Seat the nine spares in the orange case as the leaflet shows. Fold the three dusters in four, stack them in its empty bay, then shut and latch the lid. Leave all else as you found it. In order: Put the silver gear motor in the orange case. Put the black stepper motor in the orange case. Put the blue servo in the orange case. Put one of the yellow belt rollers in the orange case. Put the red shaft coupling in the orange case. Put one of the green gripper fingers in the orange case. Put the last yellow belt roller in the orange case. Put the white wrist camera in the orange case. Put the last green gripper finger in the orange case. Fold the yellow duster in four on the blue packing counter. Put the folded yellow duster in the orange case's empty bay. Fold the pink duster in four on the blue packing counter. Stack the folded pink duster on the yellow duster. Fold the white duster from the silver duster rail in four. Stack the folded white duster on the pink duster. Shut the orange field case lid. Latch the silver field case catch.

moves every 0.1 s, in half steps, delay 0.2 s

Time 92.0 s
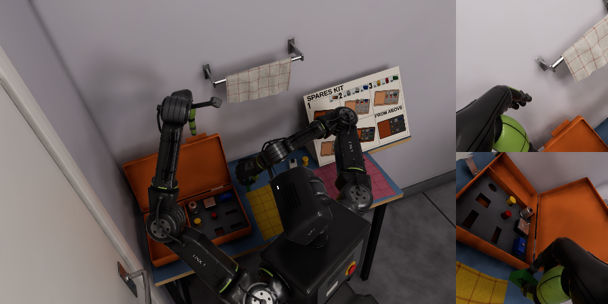C544 R479766476494595529400493501004t515532624i516556626m507545563r490542556l478542551e571728503 L446672468496594534511534407096t515512623i521394624m504394625r487393622l472396602e429696389

R492496477500532500500e444472493
R492496477500532500500
R490496478500532500500
R490498478500532500500
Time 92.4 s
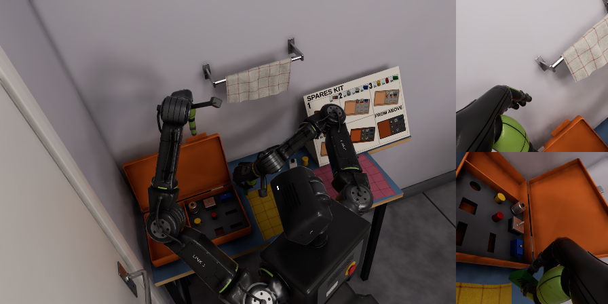C544 R478765472500596530403494522004t515532624i516556626m507545563r490542556l478542551e560723502 L446672468496594534511534407096t515512623i521394624m504394625r487393622l472396602e429696389

R492496477502532499500
R492496477502532499500
R490496478500532500500
R491496480500532500500t502511497i501490497r500501500e447472472
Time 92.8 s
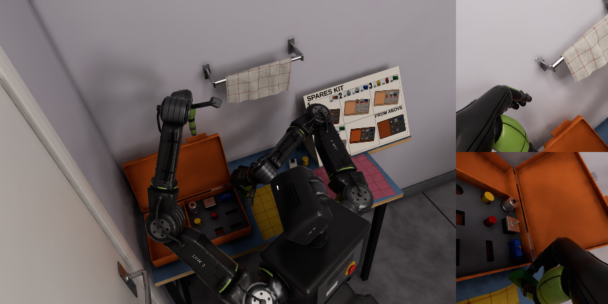C544 R476765467508595529412493547004t515532624i516556626m507545563r490542556l478542551e547718499 L446672468496594534511534407096t515512623i521394624m504394625r487393622l472396602e429696389

R491496480500532500500e453458465
R487498482500532500500e455454459
R480500485500532500500e454460458
R475502489500532500500e455464455
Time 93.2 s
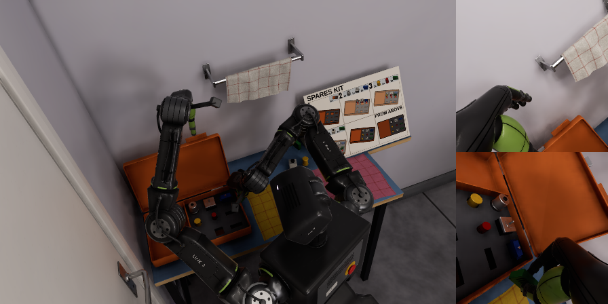C544 R474765463515595526426493567004t516533624i516557626m507545562r490543556l478542551e535712493 L446672468496594534511534407096t515512623i521394624m504394625r487393622l472396602e429696389

R474504492500532500500e458466453
R474504492500532500500e457476456
R475502489500532500500e456486459
R476502491500530500500e460484457
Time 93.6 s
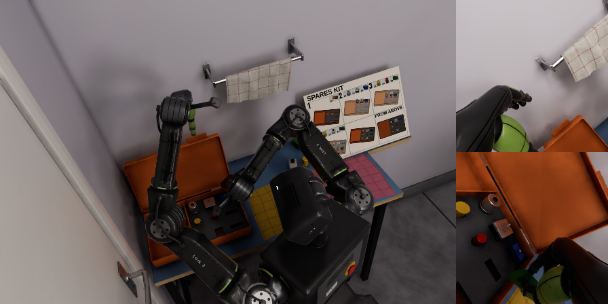C544 R469765461520595522442493581004t516533624i516557626m507545562r490543556l478542551e526703483 L446672468496594534511534407096t515512623i521394624m504394625r487393622l472396602e429696389

R475504494502530499500e463488458
R480508494500526500500e465500468
R484514494500518500500
R489522496
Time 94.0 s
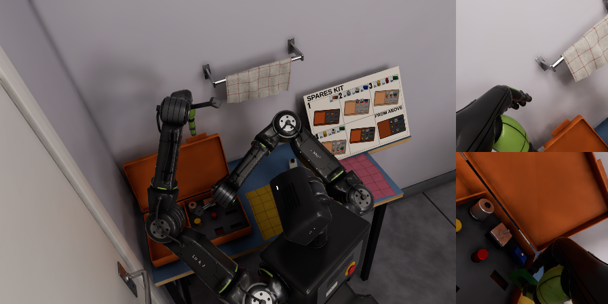C544 R463766460525595517462493592004t516533624i516557626m507545562r490543556l478542551e517700474 L446672467496594534511534407096t515512623i521394624m504394625r487393622l472396602e429696389

R494528496501502502500
R496528497e485532511
R499520498e490534516
R500512500e493524510
